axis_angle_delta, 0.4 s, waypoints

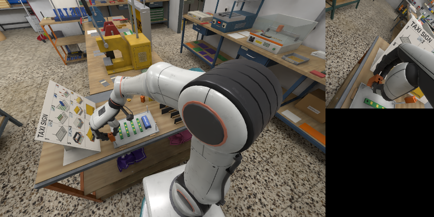R 407 299 137, 1 2 -100, -10 100 2, 19, tips 21 46 176, 34 86 178, 9 87 177, -14 61 79, -31 60 72. Base. Head -17 48. Camera 16 135 712, 63 -19 -75, -29 -96 0

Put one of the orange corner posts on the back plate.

position: 0.2 -0.1 -3.6; gripper: 0.4; thumb: 0.1 1.0 -0.2; index: -0.1 -0.5 -0.1; middle: 0.0 -0.6 -0.2; ring: 0.0 0.0 0.0; little: 0.1 0.0 0.0
